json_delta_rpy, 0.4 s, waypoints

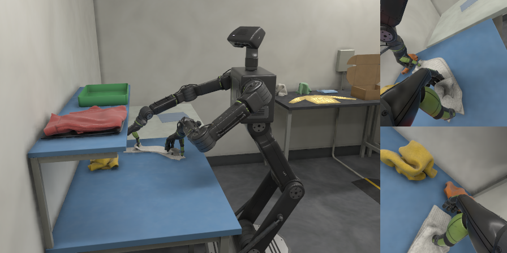R 681 -198 850, 2 -1 -100, 100 7 2, 74, tips 14 2 124, 21 91 125, 4 91 125, -13 92 122, -27 90 109. L 409 -85 851, 2 -2 -100, -61 79 -3, 75, tips 15 -2 124, 21 -92 125, 4 -92 125, -13 -92 122, -28 -93 108. Base. Camera 446 1651 1574, -6 -95 -31, -100 7 -1

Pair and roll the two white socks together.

{"right": {"position": {"x": -18.8, "y": -20.6, "z": 54.6}, "rotation": {"roll": 0.9, "pitch": -6.6, "yaw": -0.1}, "thumb": {"thumb_x": 0.0, "thumb_y": 0.4, "thumb_z": 0.0}, "index": {"index_x": -0.1, "index_y": -0.3, "index_z": 0.0}, "middle": {"middle_x": 0.1, "middle_y": -0.3, "middle_z": 0.0}, "ring": {"ring_x": 0.0, "ring_y": 0.2, "ring_z": 0.0}, "little": {"little_x": -0.8, "little_y": 3.4, "little_z": -1.7}}, "left": {"position": {"x": -12.7, "y": 15.5, "z": 54.2}, "rotation": {"roll": -5.0, "pitch": -4.2, "yaw": 0.3}, "thumb": {"thumb_x": 0.1, "thumb_y": 0.1, "thumb_z": 0.0}, "index": {"index_x": 0.0, "index_y": -0.2, "index_z": 0.0}, "ring": {"ring_x": 0.0, "ring_y": -0.1, "ring_z": 0.0}, "little": {"little_x": 0.1, "little_y": 0.2, "little_z": 0.1}}}
